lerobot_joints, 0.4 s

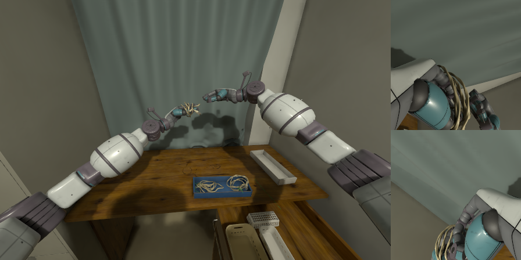R joints 96 35 -54 71 120 -54 39, 865 -43 635, -29 92 -25, 96 28 -7, 0, tips 23 50 132, 28 64 135, 9 56 79. L joints 77 35 -51 88 127 -12 40, 864 4 591, 0 -96 27, -100 -1 0, 7, tips 22 -45 152, 30 -73 154, 7 -72 154. Torso joints 521. Base. Head 0 24. Camera 177 0 769, 91 0 -41, 0 -100 0
{"right_j1.pos": 95.7, "right_j2.pos": 34.5, "right_j3.pos": -54.3, "right_j4.pos": 71.4, "right_j5.pos": 119.9, "right_j6.pos": -54.2, "right_j7.pos": 38.7, "right_grip.pos": 0, "right_thumb_x.pos": 23.3, "right_thumb_y.pos": 50.4, "right_thumb_z.pos": 132.2, "right_index_x.pos": 28.1, "right_index_y.pos": 63.9, "right_index_z.pos": 135.0, "right_middle_x.pos": 8.8, "right_middle_y.pos": 56.2, "right_middle_z.pos": 78.6, "left_j1.pos": 77.3, "left_j2.pos": 35.2, "left_j3.pos": -51.2, "left_j4.pos": 88.5, "left_j5.pos": 126.6, "left_j6.pos": -12.0, "left_j7.pos": 39.8, "left_grip.pos": 6, "left_thumb_x.pos": 21.9, "left_thumb_y.pos": -44.9, "left_thumb_z.pos": 152.1, "left_index_x.pos": 29.8, "left_index_y.pos": -73.1, "left_index_z.pos": 153.8, "left_middle_x.pos": 6.5, "left_middle_y.pos": -71.8, "left_middle_z.pos": 153.7, "t1.pos": 520.8, "forward.pos": 0.0, "left.pos": 0.0, "turn_left.pos": 0.0, "pan.pos": 0.1, "tilt.pos": 24.0}

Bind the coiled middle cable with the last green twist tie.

{"right_j1.pos": 92.4, "right_j2.pos": 36.6, "right_j3.pos": -53.6, "right_j4.pos": 71.5, "right_j5.pos": 121.9, "right_j6.pos": -54.7, "right_j7.pos": 34.3, "right_grip.pos": 0, "right_thumb_x.pos": 24.4, "right_thumb_y.pos": 52.9, "right_thumb_z.pos": 131.2, "right_index_x.pos": 28.8, "right_index_y.pos": 61.9, "right_index_z.pos": 133.0, "right_middle_x.pos": 8.8, "right_middle_y.pos": 57.2, "right_middle_z.pos": 75.6, "left_j1.pos": 77.6, "left_j2.pos": 35.3, "left_j3.pos": -51.4, "left_j4.pos": 88.6, "left_j5.pos": 126.5, "left_j6.pos": -11.9, "left_j7.pos": 40.0, "left_grip.pos": 10, "left_thumb_x.pos": 21.0, "left_thumb_y.pos": -41.4, "left_thumb_z.pos": 152.7, "left_index_x.pos": 30.2, "left_index_y.pos": -73.8, "left_index_z.pos": 154.0, "left_middle_x.pos": 6.0, "left_middle_y.pos": -74.1, "left_middle_z.pos": 153.5, "t1.pos": 520.1, "forward.pos": 0.0, "left.pos": 0.1, "turn_left.pos": 0.0, "pan.pos": 0.1, "tilt.pos": 24.1}
